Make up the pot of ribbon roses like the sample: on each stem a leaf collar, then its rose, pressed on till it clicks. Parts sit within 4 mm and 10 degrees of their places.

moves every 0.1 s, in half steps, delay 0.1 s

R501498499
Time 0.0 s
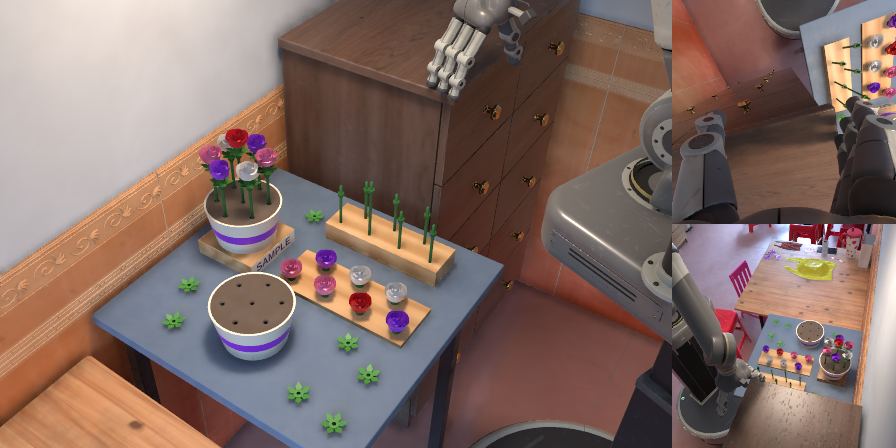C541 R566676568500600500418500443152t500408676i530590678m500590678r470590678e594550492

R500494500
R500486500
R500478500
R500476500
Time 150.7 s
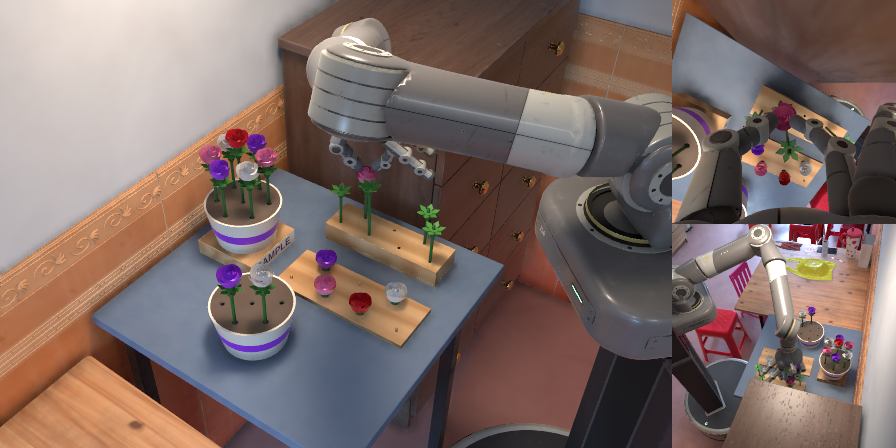C541 R513716548507598519599496485015t500480676i530622660m500518678r470623659e504615442

R500512500r500502498
R500514500i500503497r500504497
R500516500m500498500
Rt500501500r500502498
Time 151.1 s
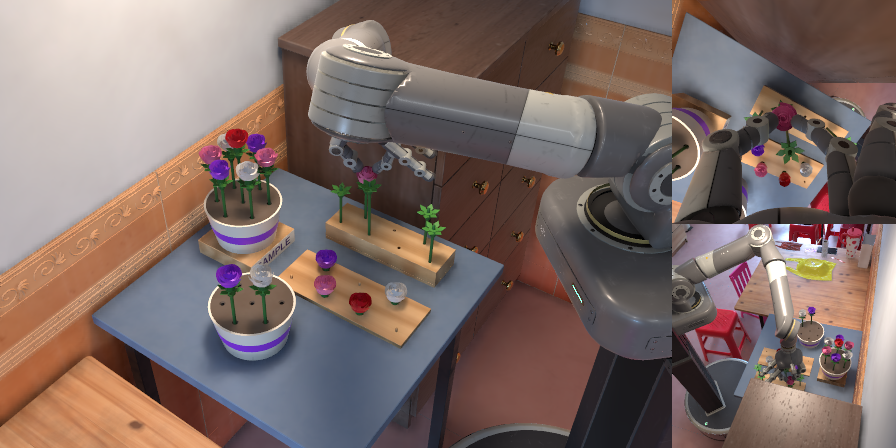C541 R513717549507598519599496485017t500480676i530621660m500520678r470624658e504615443

Rt500503499i500502498m500493498r500498502
Rt500505499i500499500m500491497r500493506
Ri500498502
Ri500498501r500494505
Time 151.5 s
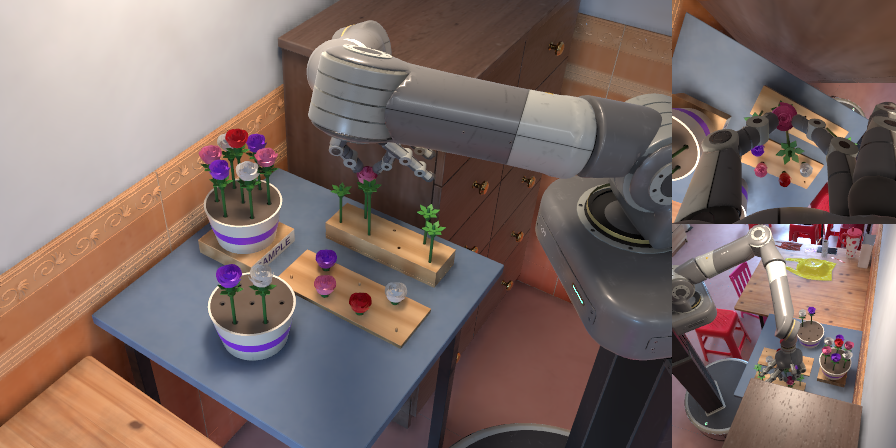C541 R513717549507598519599496485017t500480675i530618663m500521678r470621661e504615443

Ri500499500r500493505
R501512499t500504499i500501499
R501498499t500499499i500505496m500496498r500499501
R503484500t500489500i500506496m500507499r500507495
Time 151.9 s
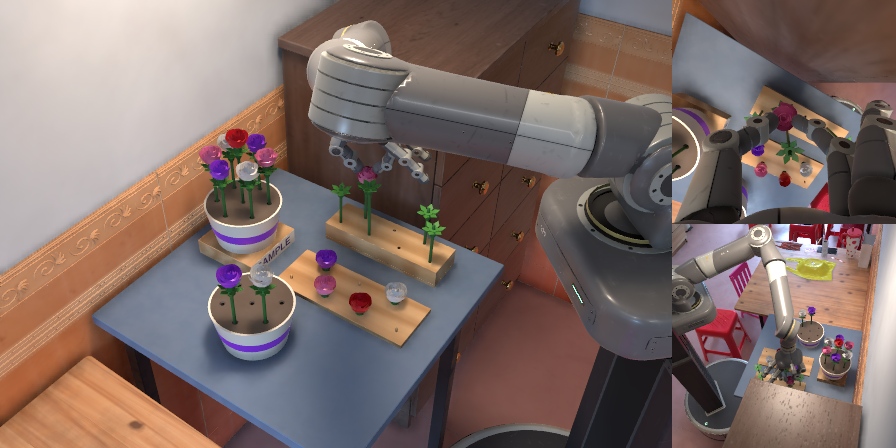C541 R513717548507598519599496485016t500481675i530612667m500520678r470613666e504615443

R501486501t500482501i500511491m500515501r500510492
R500492500i500509493m500516501r500508493
Ri500507494
R499502501t500495500r500504496
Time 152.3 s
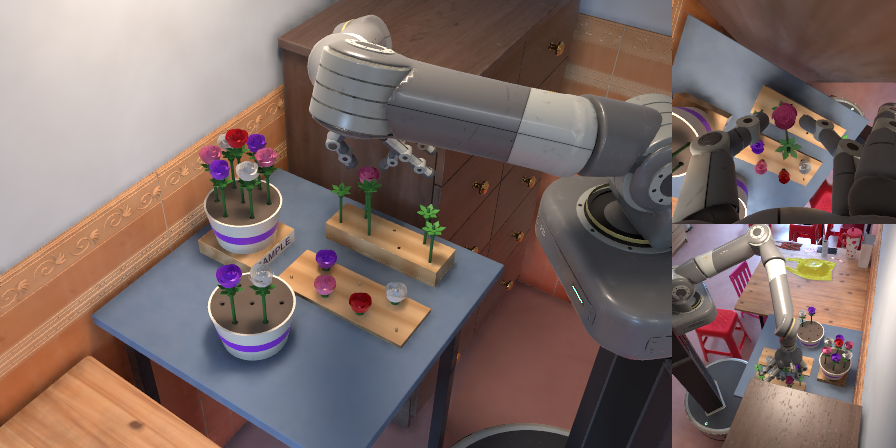C541 R513715548507598519599496485044t500466676i530622659m500533678r470621660e505613442

R500506500
R501508499r500504496
R500510500r500503497
R500512500
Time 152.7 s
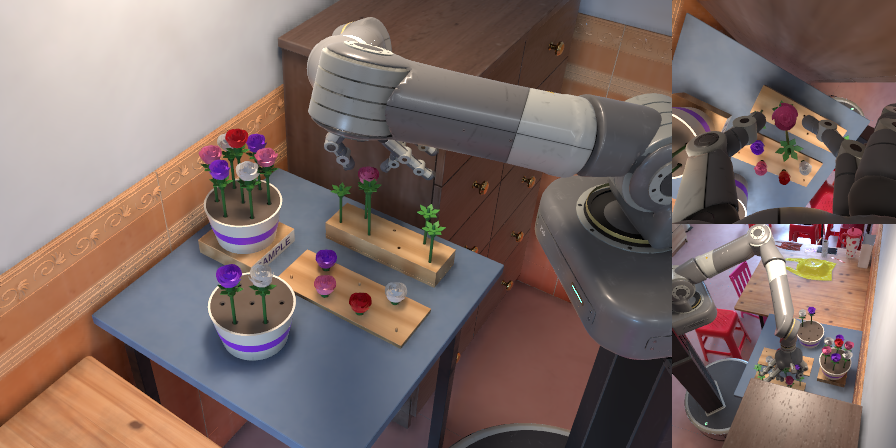C541 R513716548507598519599496485049t500463676i530624657m500535678r470621660e504614442

R500514500
R500516500
R500518500r500503497
R501518501
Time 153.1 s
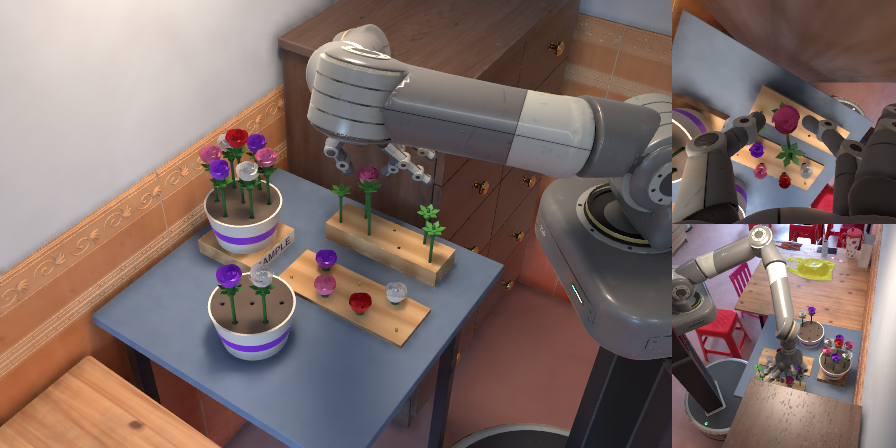C541 R513719548507598519599496485050t500462676i530624657m500535678r470621661e504616443

R500512500e497512500
Rr500503497e497512497
hold
R501500499t500505500m500496500r500505495
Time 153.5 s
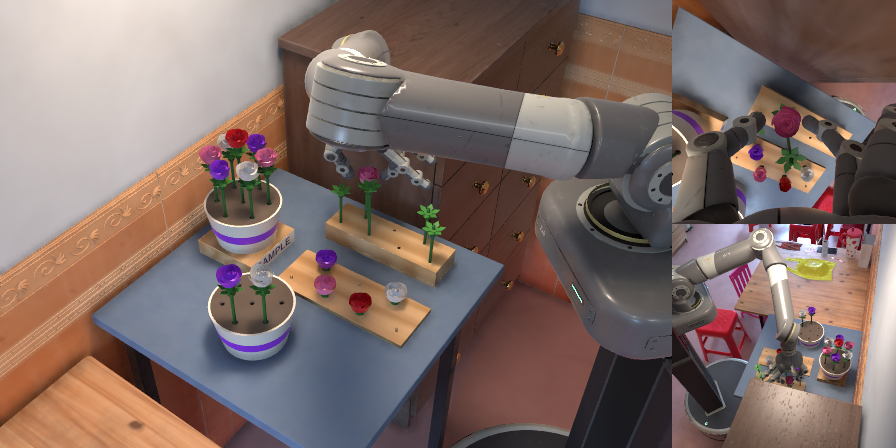C541 R513721548507598519599496485050t500462676i530624657m500535678r470619662e503618443

Rm500495500
Rt500505500
Rt500501500m500499500
Rt500504499i500499500m500495499r500505496
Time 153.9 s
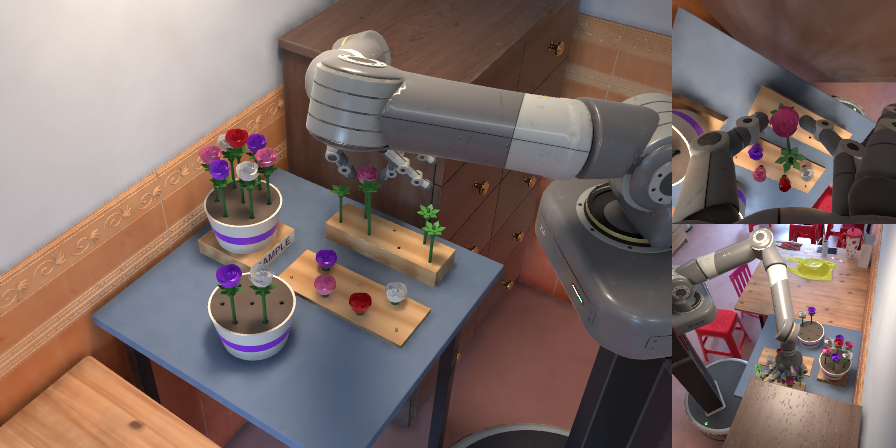C541 R513722548507598519599496485041t500467676i530624657m500531678r470619662e503619443

Rt500507498i500496503m500491498r500502499
Rt500508498i500493506m500488497r500497503
Ri500492506r500492506
Rt500508498i500492506m500489497r500491506
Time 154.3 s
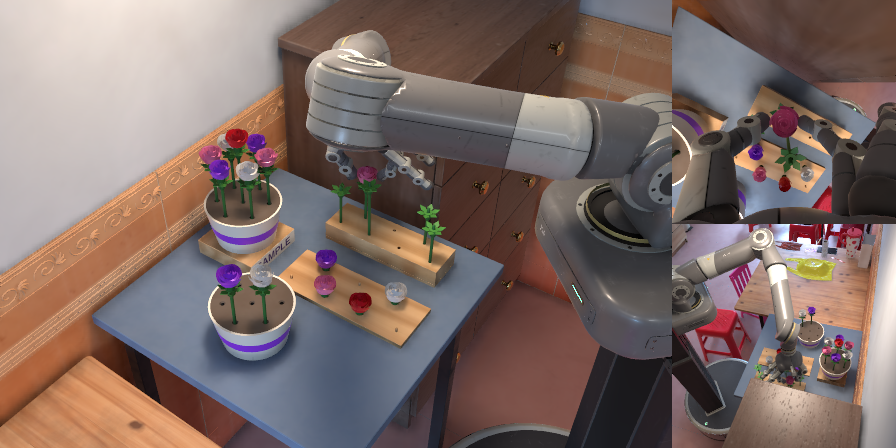C541 R513722548507598519599496485036t500469675i530619661m500528677r470619662e503619443

Ri500492506r500493505
Ri500492505
R500498500i500492505r500501499
R500488500i500492505
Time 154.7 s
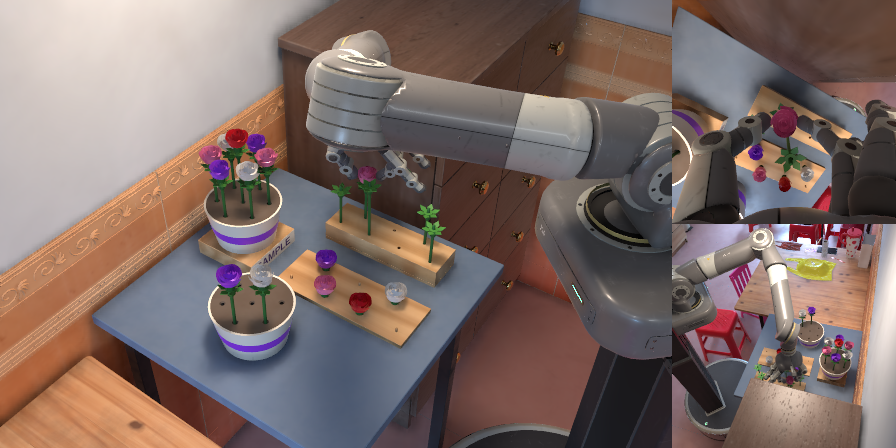C541 R513722548507598519599496485033t500471675i530609669m500527677r470606672e503619443

R500474500t500506499i500492505m500491498
R500452500t500505499i500492505m500492498
R500428500t500504499i500495503m500494499r500505497
R496406498t500503500i500499500m500496500r500506496
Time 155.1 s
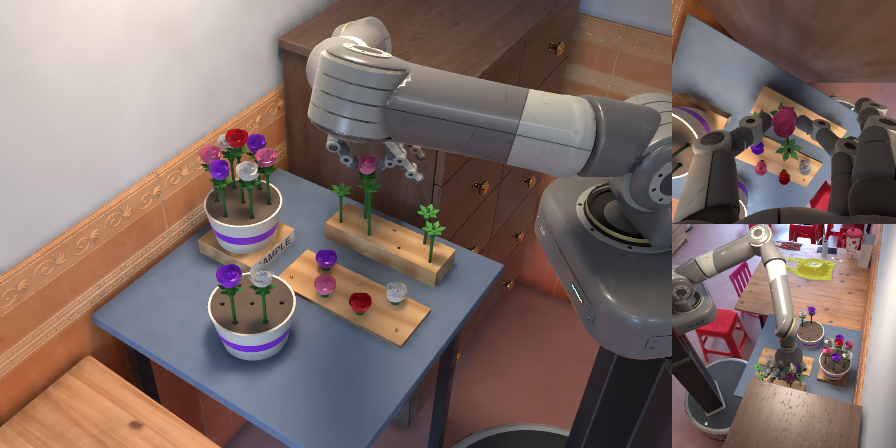C541 R513713548507598519599496485031t500472675i530600675m500526677r470603673e504615442

R492388497499498499500t500501500i500503498m500498500r500508495
R482384489499496499500i500507496m500499500r500508494
R468390480500494500500i500509494r500509493
R445408467500492500500t500499500i500510494m500500499r500509493e521464461
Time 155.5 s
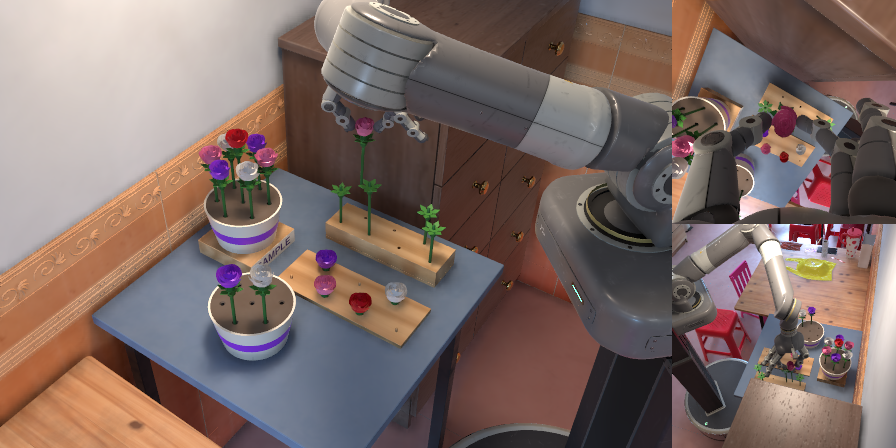C541 R510689547506598519599496487032t500471675i530603672m500527678r470609670e509601438

R422428452499488499500i500510494r500510492e516480455
R410444442499484499500i500508494m500501500r500510492e514486454
R409450437500482500500t500501500i500506496m500500501r500509493
R412452432500482500500t500504499i500503498m500495499
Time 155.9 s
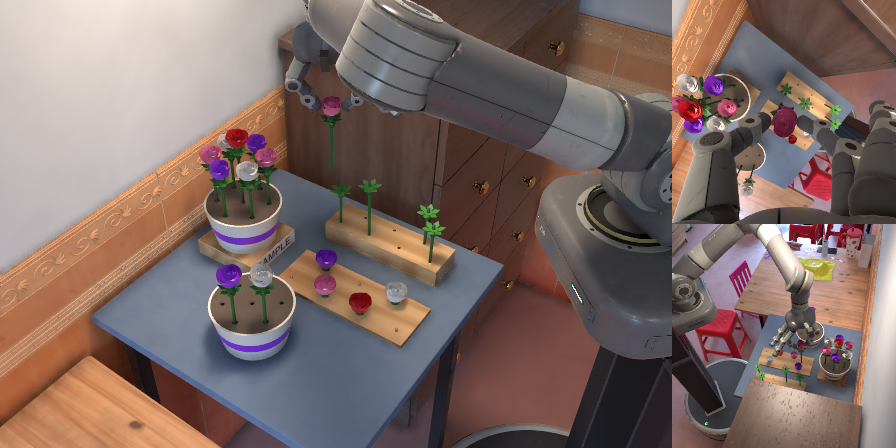C541 R493674536505598520600496497034t500470676i530614665m500528677r470613666e513594428

R416452428499484501500i500496503r500503498
R419452425497482500500i500496503m500495499r500499500
R425452422499482499500t500502500i500497502m500497500r500499500
R428452417500484500500t500501500m500498500
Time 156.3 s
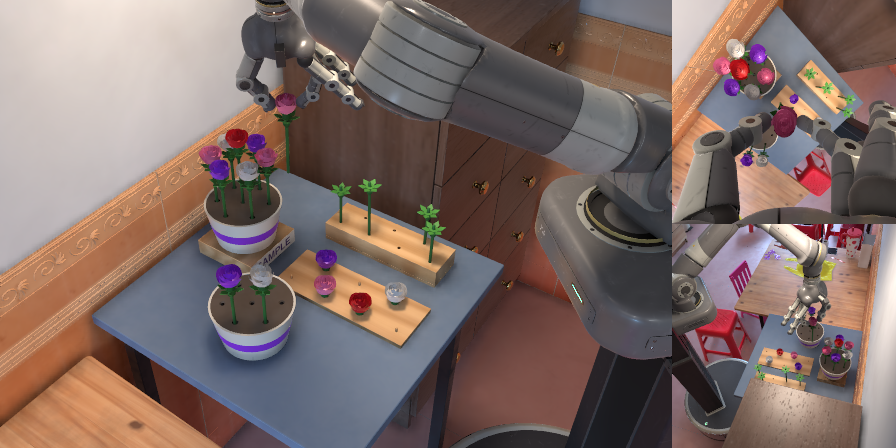C541 R475662519502598520599495511032t500471675i530613666m500527678r470615665e518591418

R432454413499482501500i500500499m500499500r500498501
R437452409499482501500i500503498r500500501
R441452407499484501500i500504497r500502499
R445454403500484500500i500504497m500499500r500503498e520494468
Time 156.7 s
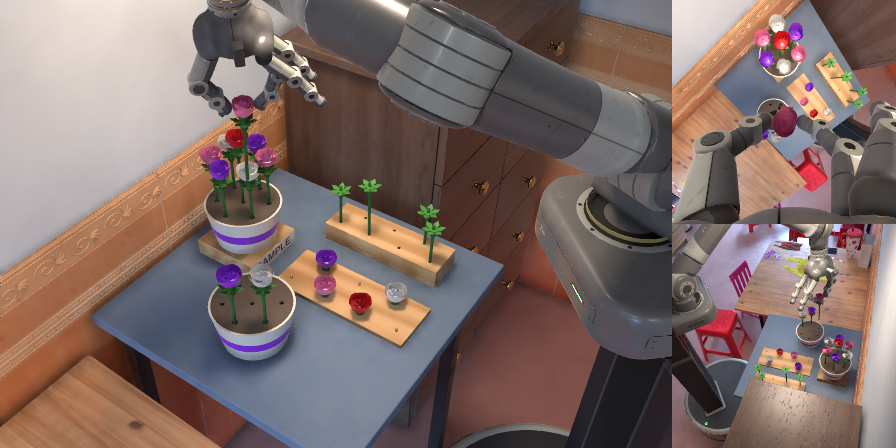C541 R460652499499598521597496523033t500471676i530615665m500527678r470616665e523588410

R450466405500484500500i500503497r500503498e518498470
R460516419497486500500t500501500i500503497r500503498e508514468
R472570441497488500500i500503498r500502498
R483606467t500501500i500503498m500499499r500503497
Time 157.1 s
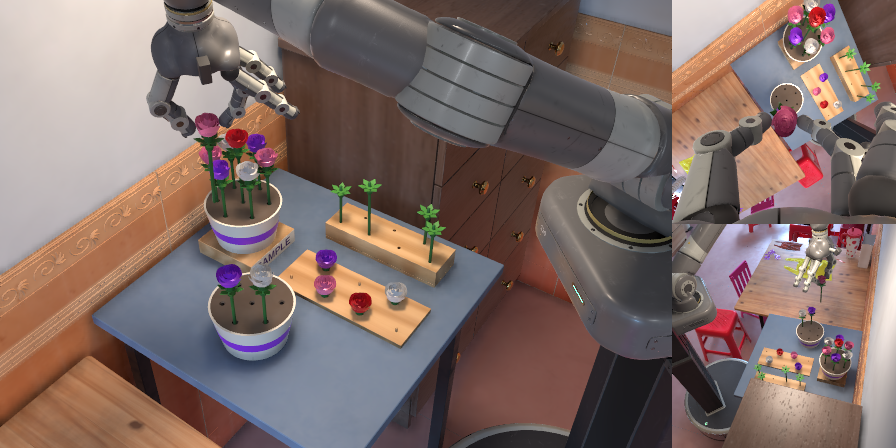C541 R450651480497598520594496534033t500471676i530618662m500528678r470620662e527588403

R492618486t500501500
R499618496
R500616500
R501602501t500501500i500501499m500499500
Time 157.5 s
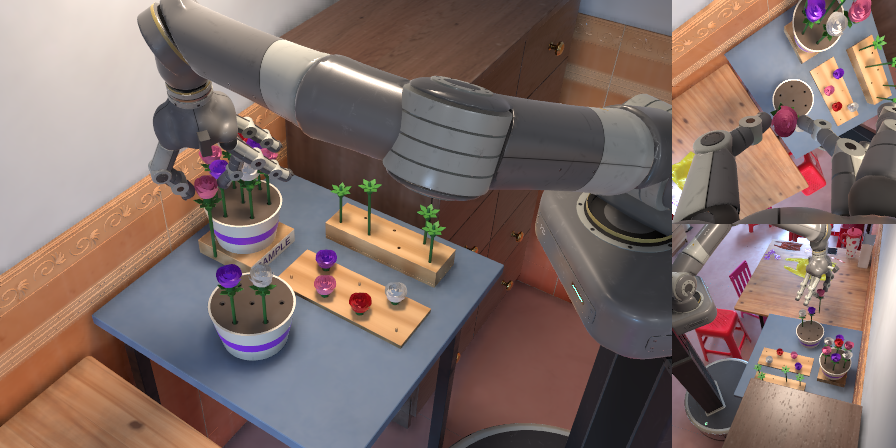C541 R448676476497598520593495536034t500471676i530620660m500528678r470617663e524600397

R501580501e489546488
R501552501
R501532499
R501514499
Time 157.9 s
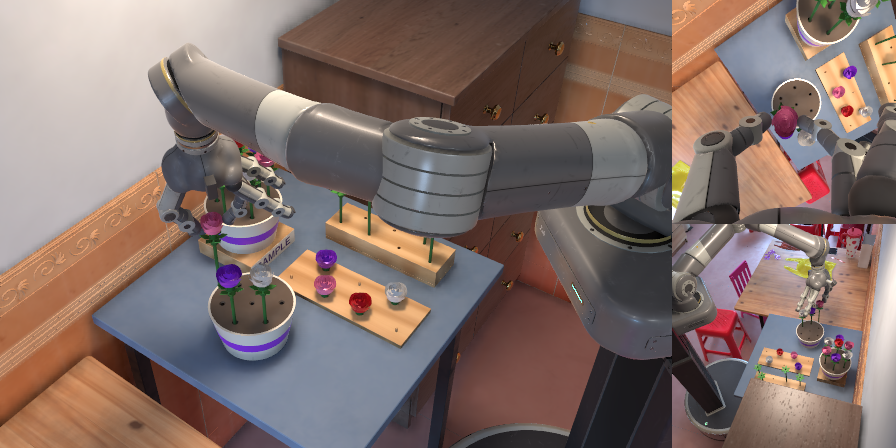C541 R448692476497598520593496536034t500471676i530621660m500528678r470617663e521610395

hold
hold
hold
R499500501
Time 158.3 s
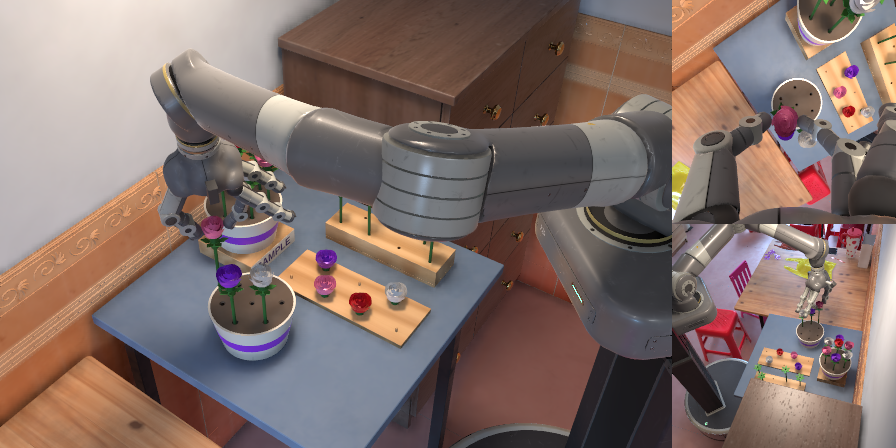C541 R449693476497598520593496536034t500471676i530621660m500528678r470617663e521610395

R500502503
R500506503
R497514506499500499500
R495526510499500496500m500499500
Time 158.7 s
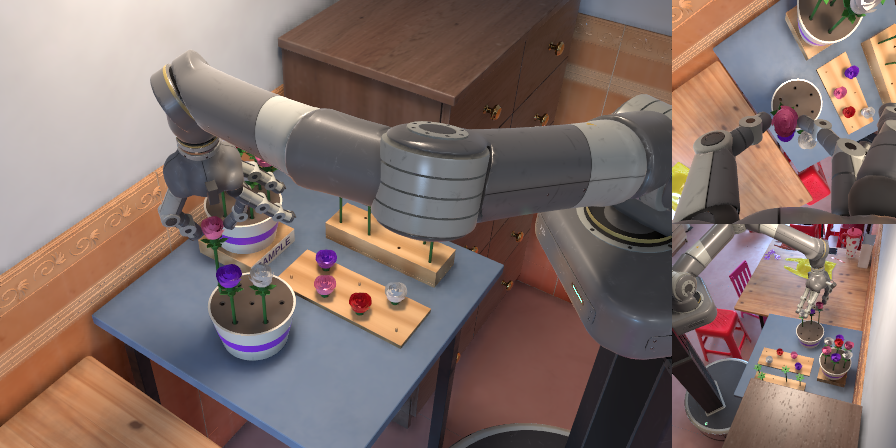C541 R448694477497598520593496536034t500471676i530621660m500528678r470617663e520611395

R495536513497500494500
R495534510
R498526504
R500518500
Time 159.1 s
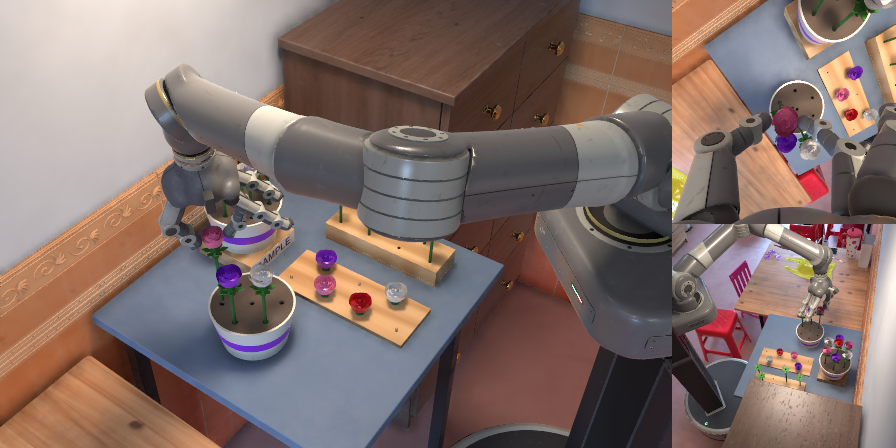C541 R447701479500598518593493536035t500471676i530621660m500529678r470617663e517614398

R501514499
R500508500
hold
hold
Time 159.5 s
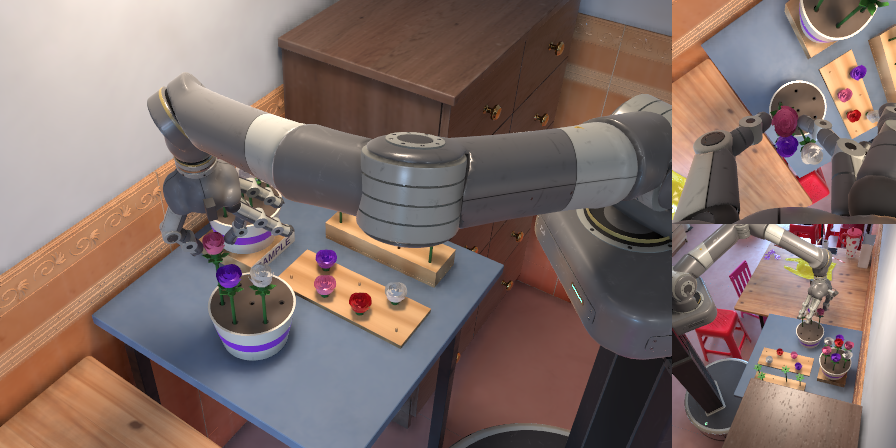C541 R447704479500598518593494536035t500471676i530621660m500529678r470617663e517616398

R500506500
R497516500500500497500
R497524500
R497526500500500497500
R501522499501500499500
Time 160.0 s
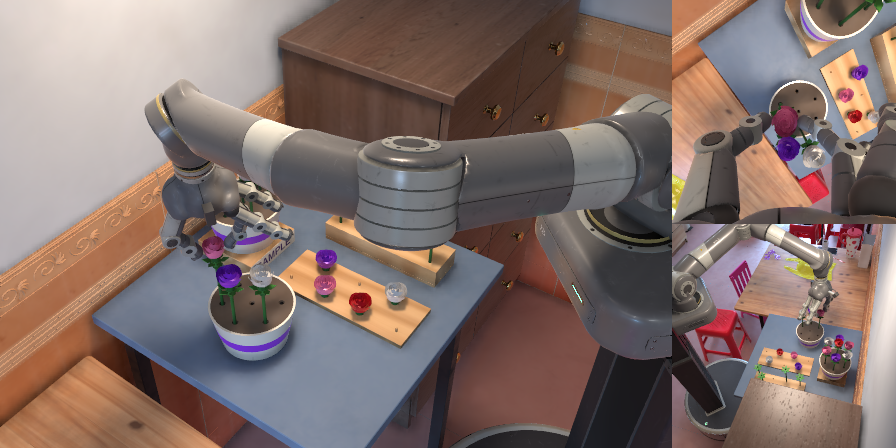C541 R447707479501598518593492536035t500471676i530621660m500529678r470617663e516618399

R501516499
R500508500
Rt500500499r500504496
Rt500500499m500499500r500502499
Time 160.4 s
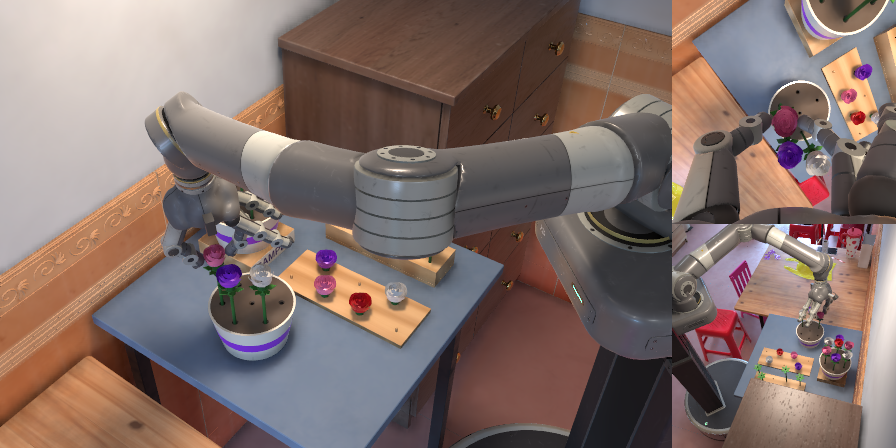C541 R447711479502598519593492536035t500471676i530621660m500529678r470617663e515620399

R501500499t500499500m500501500r500501500
Rt500498500m500502500
R500500500t500496501m500504500
Rt500495501m500505500
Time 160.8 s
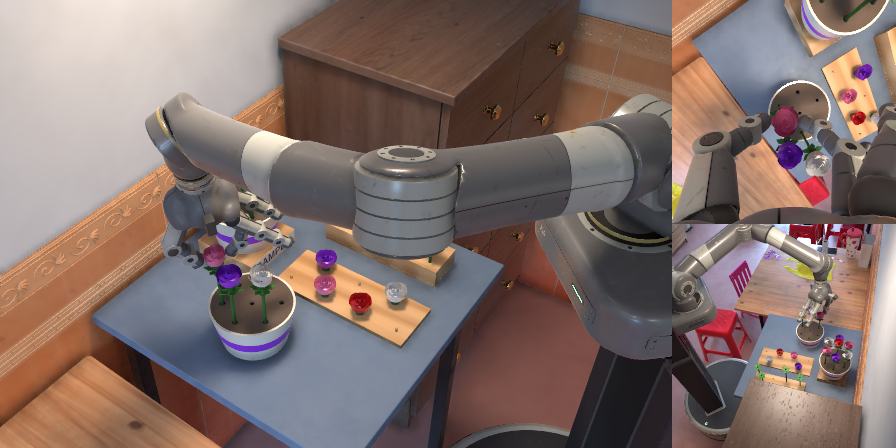C541 R447711479502598519593492536037t500470676i530621660m500530678r470618663e515620399

Rt500493500i500502499m500505500r500504497
Rt500494500i500502498r500506495
Ri500502498r500506495
hold
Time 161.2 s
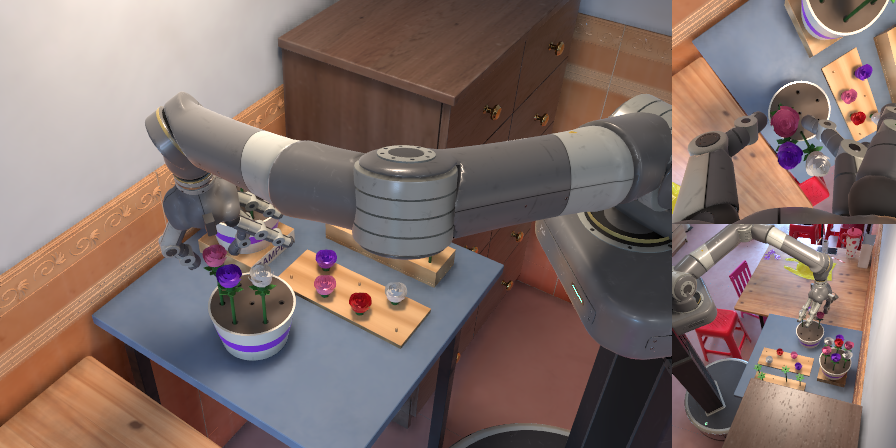C541 R447711479502598519593492536048t500464676i530623658m500535678r470620661e515621399

Rr500502498
hold
Rr500502498
Rr500503497
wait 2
R503500500r500504496
R504500502
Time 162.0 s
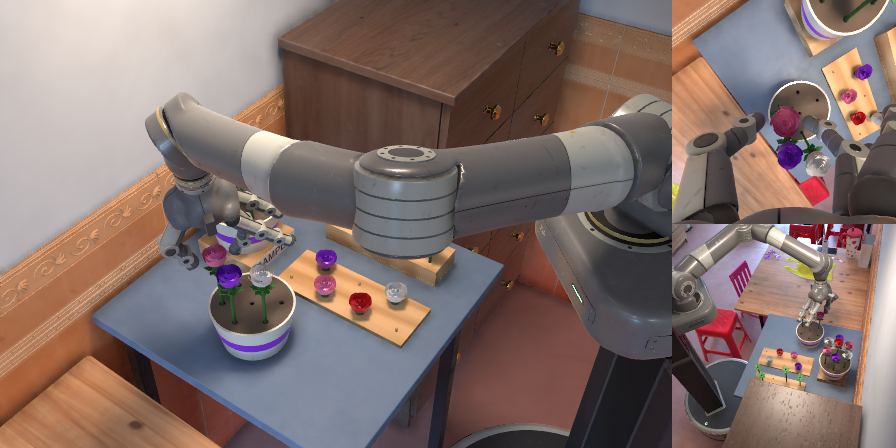C541 R447711479502598519593492536051t500462676i530624657m500536678r470622660e515621399

hold
hold
Rt500505500m500495500r500503497
Rm500494500
Rt500505500m500494500
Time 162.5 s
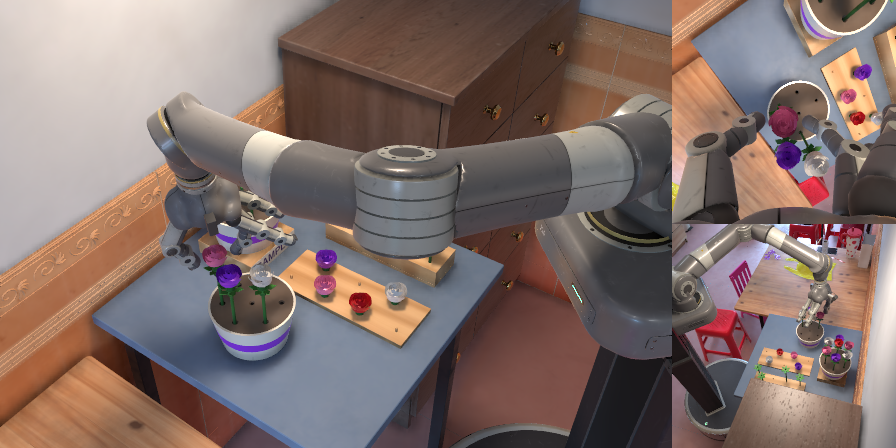C541 R448711479502598519593492536049t500463676i530624657m500535678r470622659e515620399

Rt500501500m500498500r500503497
Rt500505499i500498502m500493498r500502498
Rt500508498i500494505m500489497r500498501
Rt500509498i500493506m500488497r500494505
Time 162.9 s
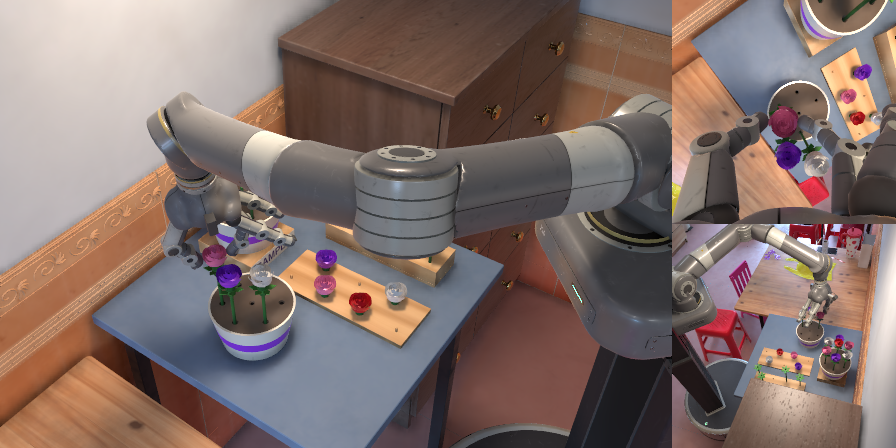C541 R448711479502598519593492536038t500467676i530623658m500528678r470620661e515620399

R501498499i500492506r500493505
R503498494t500508498i500492506m500489497r500495504
R502500493i500492506r500495503
R500500494t500506499i500492505m500492498r500494504
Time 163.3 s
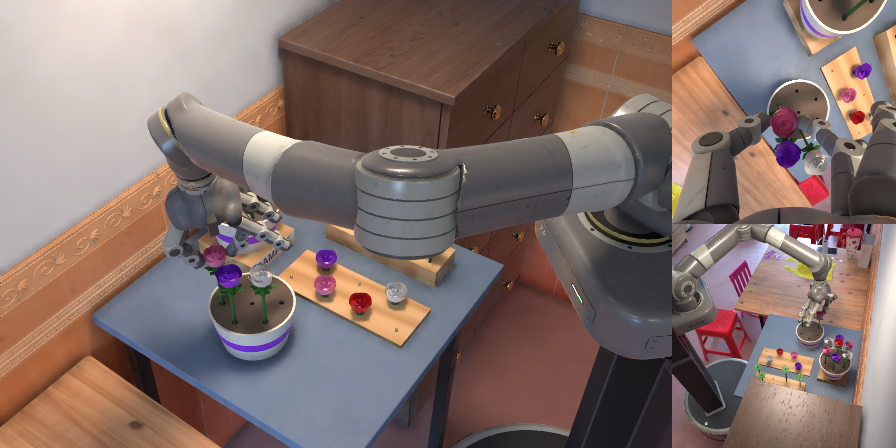C541 R448711478502598519593492536034t500470675i530614666m500526678r470612668e516620398

Rt500504499i500492505m500494498r500496503
Rt500502499i500495503m500497499
Rt500501500i500502499m500499500r500501499
Rt500499500i500505497m500501500r500502499
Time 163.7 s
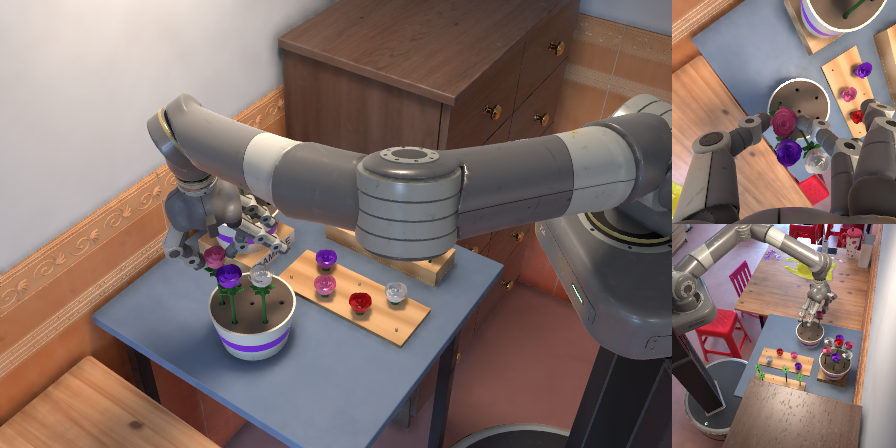C541 R448711478502598519593492536033t500470675i530606671m500526677r470608670e516620398

Rt500497500m500502500
Rt500496500m500503500r500502498
Rt500495500m500504500r500503498
Rt500494500i500507495m500507500r500506496
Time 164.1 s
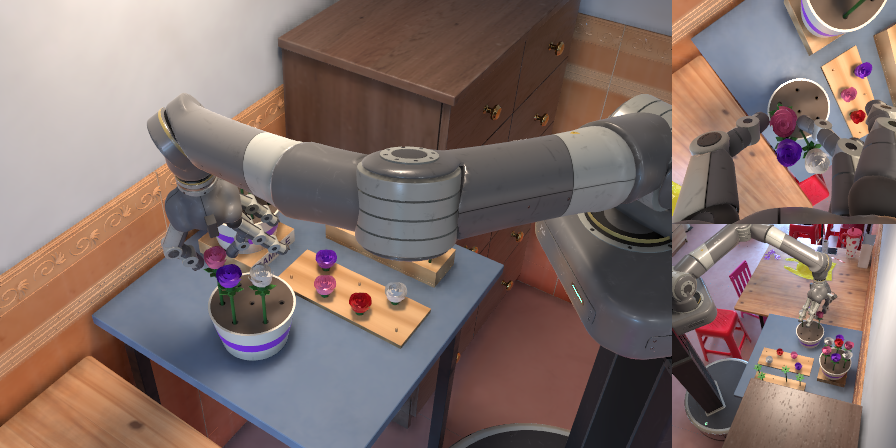C541 R448711478502598519593492536039t500467675i530610668m500529678r470605672e516620398

Rt500496500i500511492r500515489
Ri500511492r500511492
Ri500508494m500502500
Rt500499500r500505496
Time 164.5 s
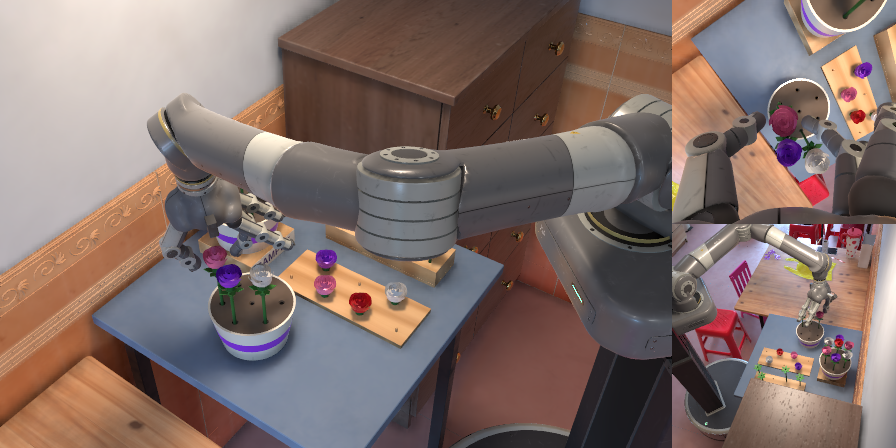C541 R448711478502598519593492536049t500463676i530622660m500535678r470617664e516620398

Ri500502498r500505496
Rr500505495
Rr500505496
Ri500503497r500505496
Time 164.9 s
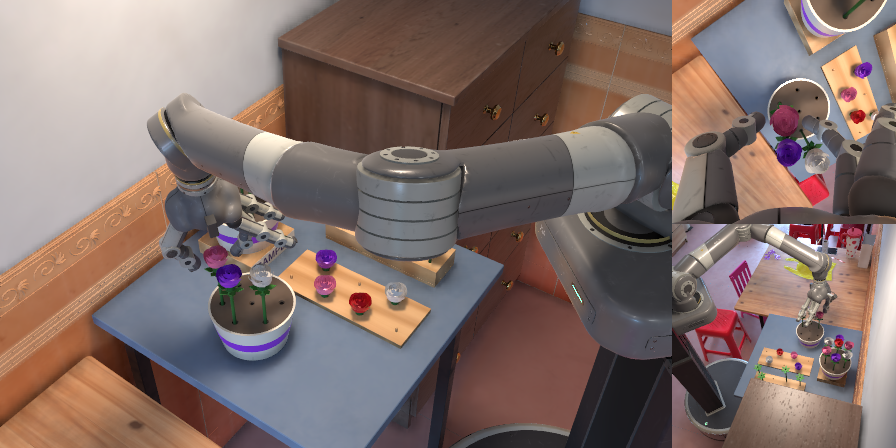C541 R448711478502598519593492536050t500462676i530622659m500536678r470620661e516620398

hold
R501498499i500502498m500499500r500503497
R501488499i500503497m500500501
R501474501e503494497
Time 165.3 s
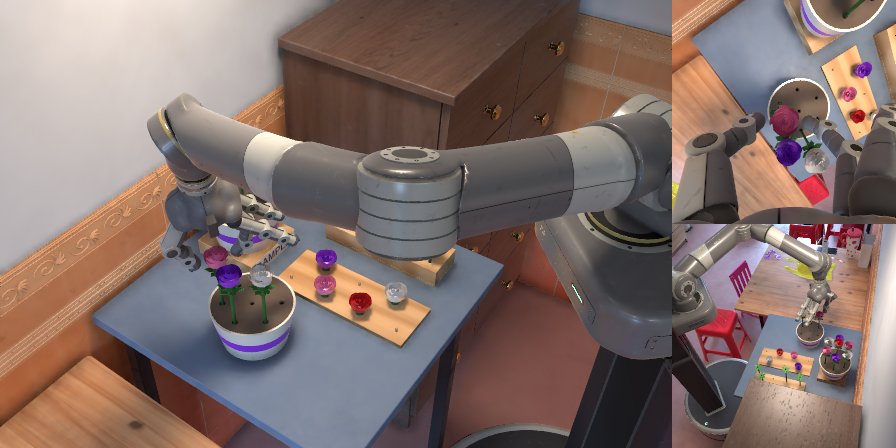C541 R448711477502598519593491536050t500462676i530622659m500535678r470625657e516620398

R501450501
R508434503499502499500
R542446510496510498500
R579474520494520500500
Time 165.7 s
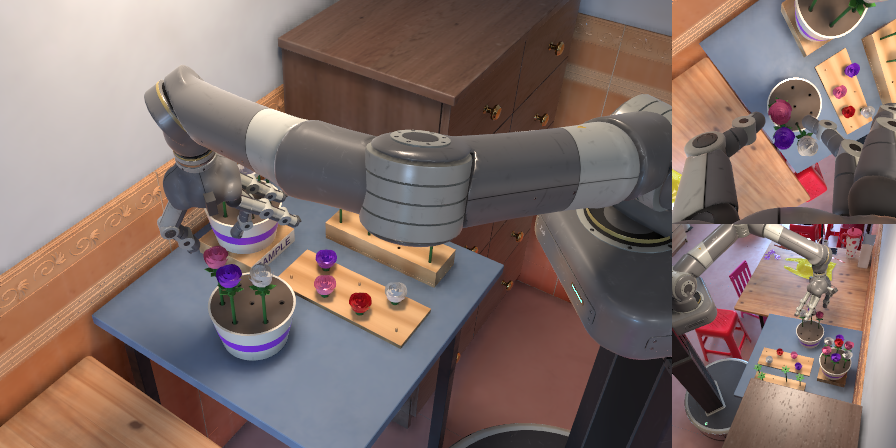C541 R450699478502598518593492535050t500462676i530622659m500536679r470625657e517615398

R595516523494526500500
R600552525493526498500
R601566526493526498500i500504496e497518494
R601566526494526500500e494524497
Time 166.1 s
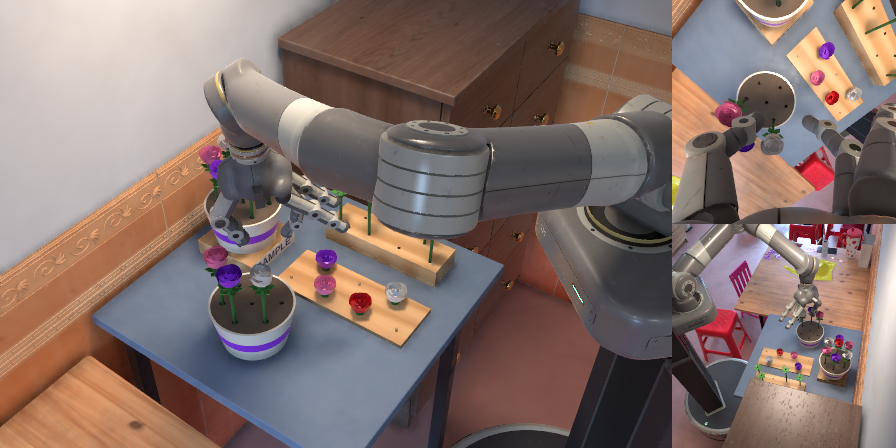C541 R471705483505599512598493517050t500462676i530622659m500536679r470625657e520610395

R602564525494526500500e491522503
R602564525494526500500e487522509
R601564526493526501500
R602566525493528501500
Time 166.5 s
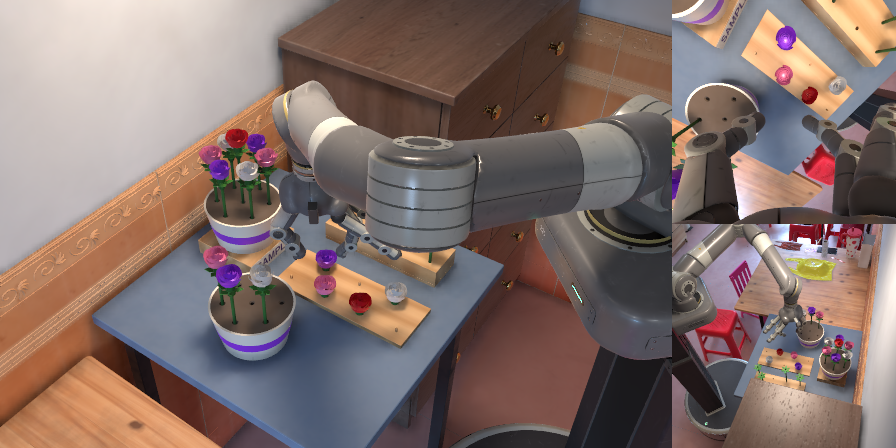C541 R494720489506600506600495497050t500462676i530622659m500536679r470625657e518615396

R602564525494528500500
R598562523496524501500
R586554521496522501500e473534541
R569544518496518501500e476530539
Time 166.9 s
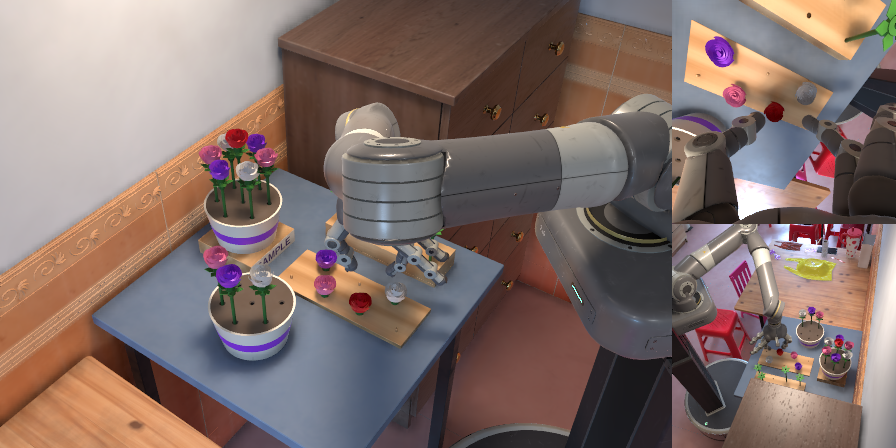C541 R516734494505600501597495477050t500462676i530622659m500536679r470625657e513621404

R548530513499512501500e485522528
R528516507499508501500e491512514
R513506502
R504502502
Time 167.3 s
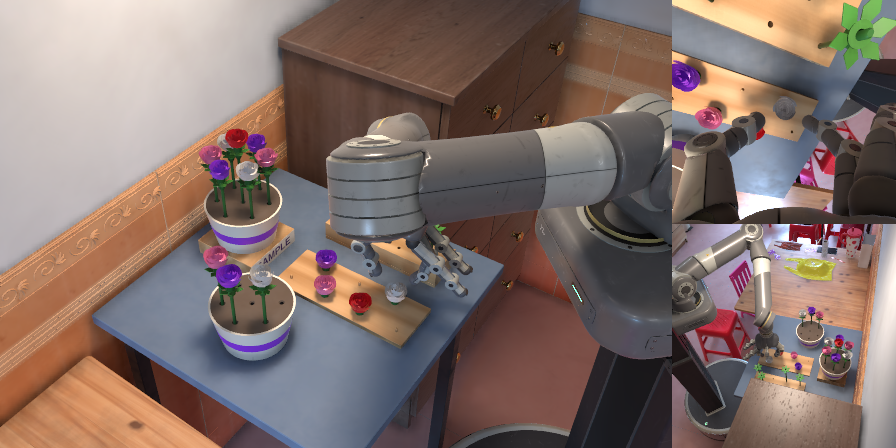C541 R525739497503600498595496468050t500462676i530622659m500536679r470625657e509626411

hold
hold
R500510497
R501522499
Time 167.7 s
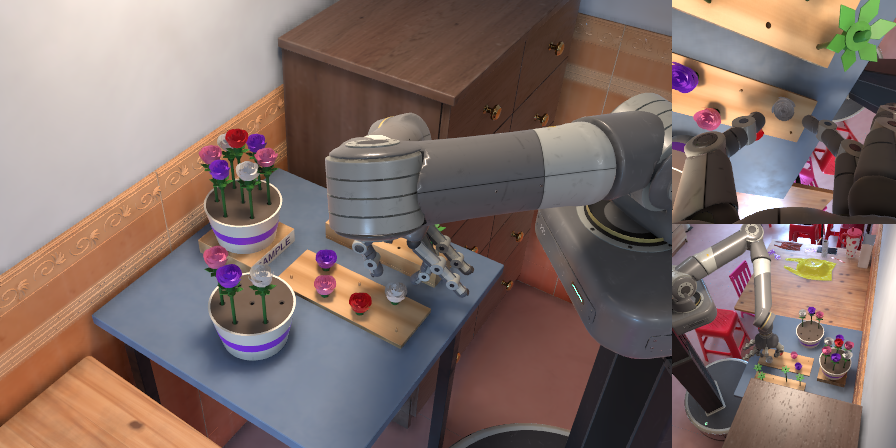C541 R526740497504600498595496469050t500462676i530622659m500536679r470625657e508626411

R501536499
R501544499
R501538499
R499524499
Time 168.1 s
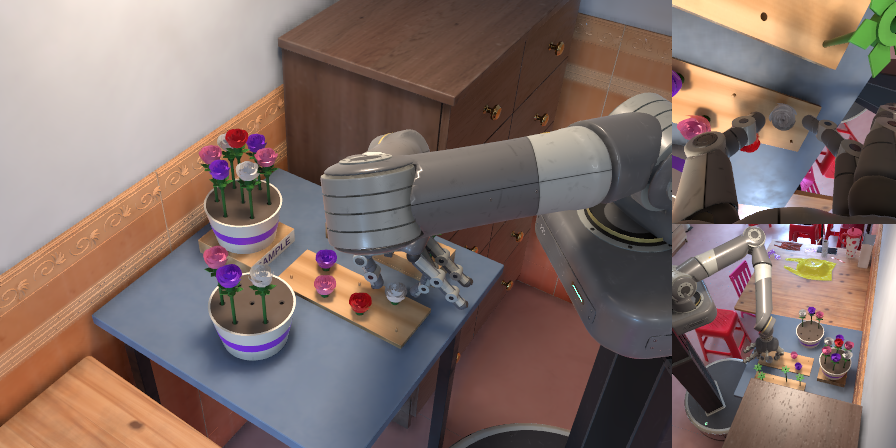C541 R526748496504600498595496469050t500462676i530622659m500536679r470625657e508632412

R500512500
hold
hold
Rt500504500i500503497m500495499
Rm500494499
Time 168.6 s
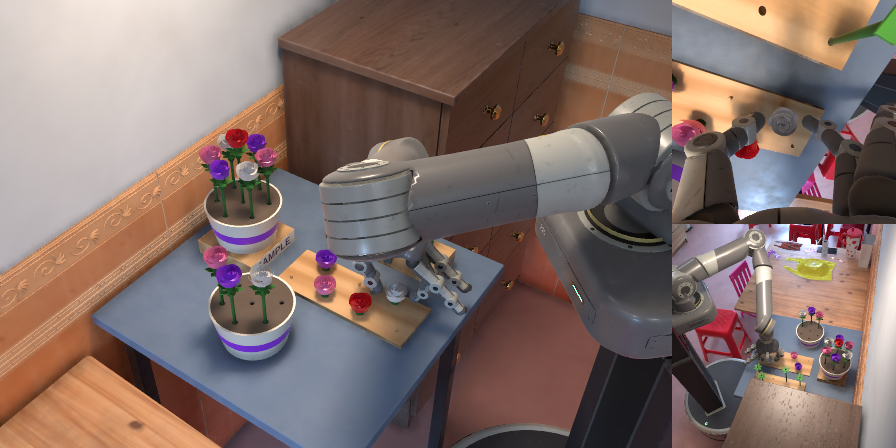C541 R526751496504600498595496469050t500462676i530622659m500536679r470625657e507634412

Rt500504500
Rt500504500i500503497m500496500
Rt500501500m500501500
Rt500503499i500502498m500496499r500498502
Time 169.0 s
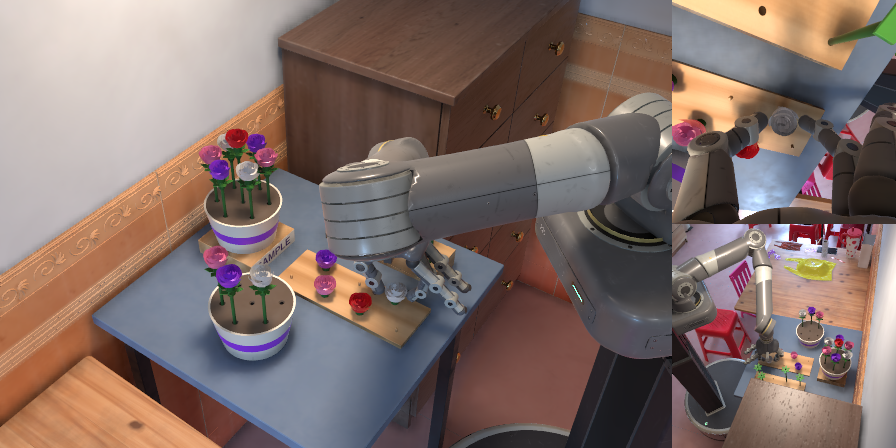C541 R526751496504600498595496469040t500466676i530621660m500530678r470625657e507634412

Rt500505499i500499500m500491498r500493506
Rt500507498i500495504m500488497r500493506
Ri500494505r500492506
Rt500508499i500495504r500492506
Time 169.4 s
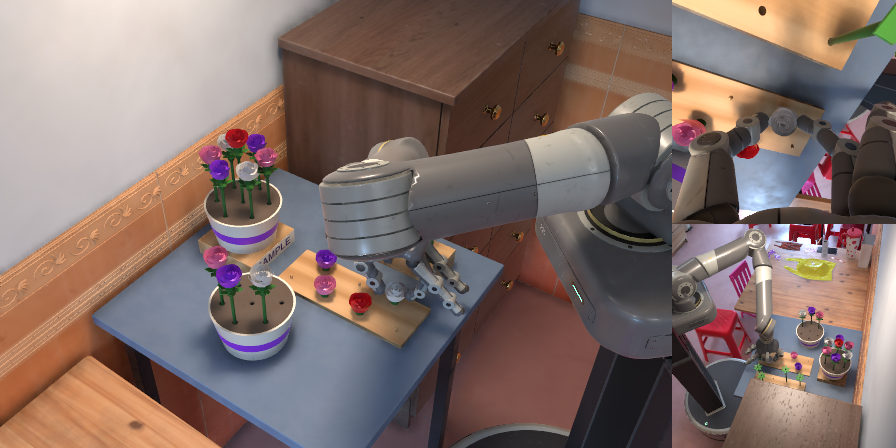C541 R526751496504600498595496469036t500468675i530616664m500527677r470620661e507634412

Ri500496503m500491498r500492506
Rr500492505
Ri500497502m500490498r500492505
R500498500t500505499m500491498r500492505
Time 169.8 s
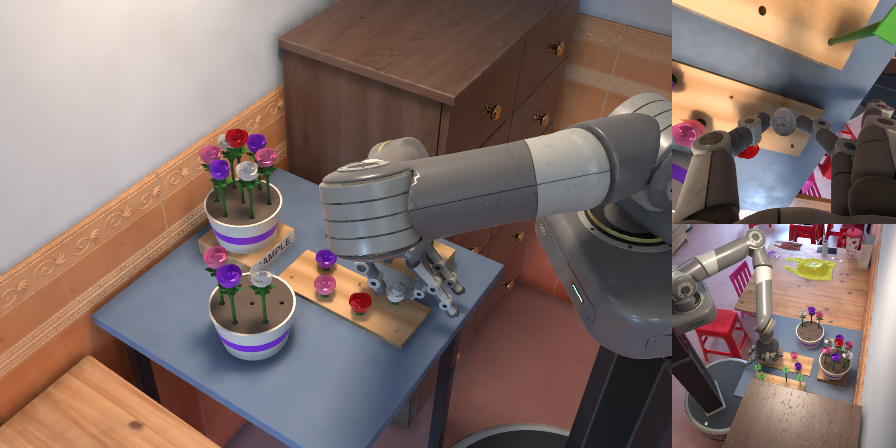C541 R526751496504600498595496469033t500470675i530610669m500526677r470610668e507634412

R500488500t500503499m500494499r500492505
R500474500t500502499i500502499m500497499r500495503
R503450503500498500500t500501500i500504497m500499500r500500499
R508428509500496500500i500506496r500506496e506446497
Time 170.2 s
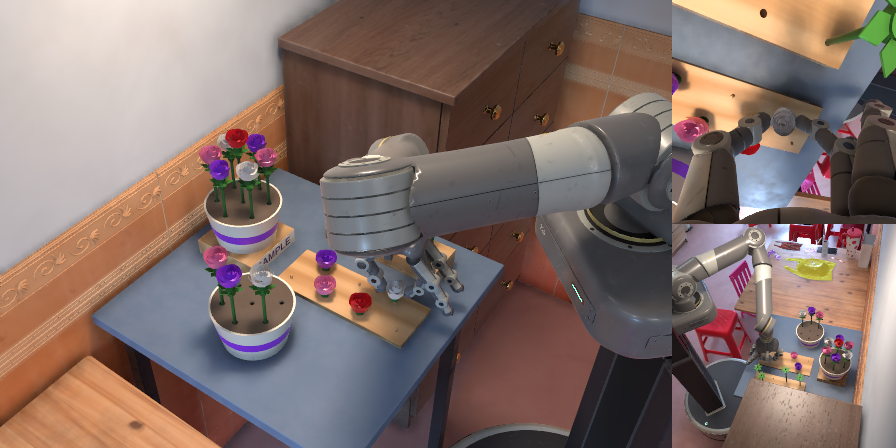C541 R526748496504600498595496469032t500470675i530609670m500525677r470601674e508632412

R520410522500490500500t500500501i500507495m500499500r500510494e505432509
R534402537500480500500i500508493m500501500r500510494
R548406554499474499500i500507494r500509494
R556418563499470499500t500502499i500506495m500499500r500507495
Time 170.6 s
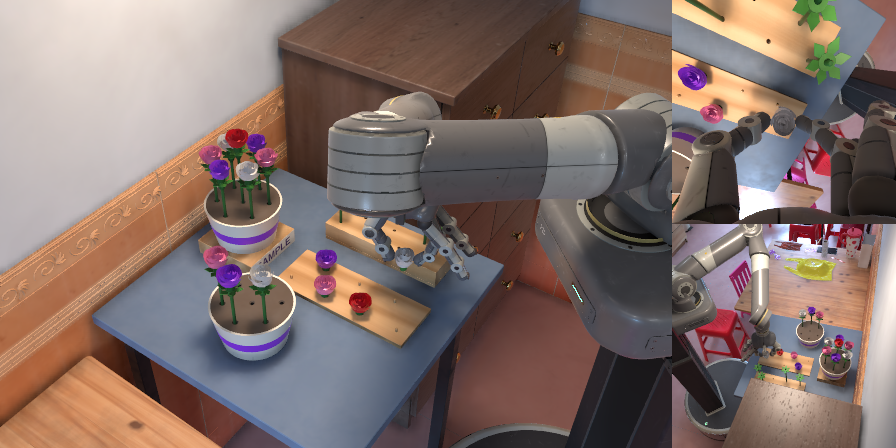C541 R530729501503600499597497477033t500469676i530614666m500526678r470610668e509617415

R553432560500470500500t500501499i500507494r500506496
R545446548501476499500i500507494r500505497
R530464532500484497500i500506495r500503497
R518478519500490497500i500506495r500502498
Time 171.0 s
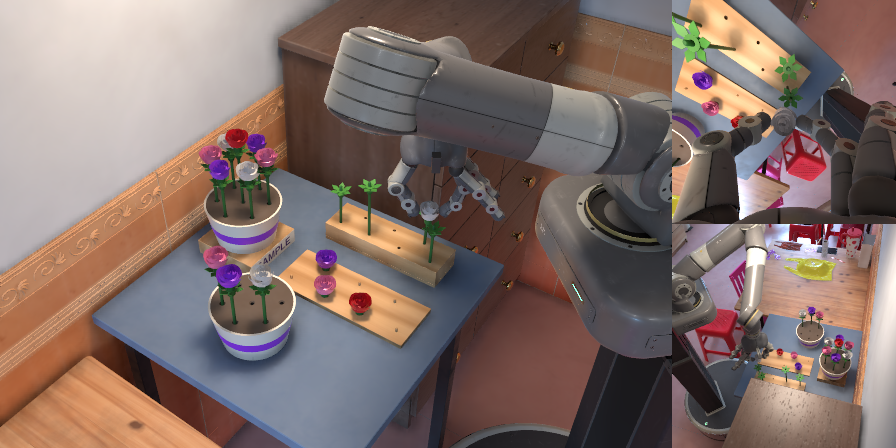C541 R541713513503600500600497498033t500470676i530616664m500527678r470618662e510602429

R508490509
R501498501500498500500i500504496
Rr500501499
Rr500501499
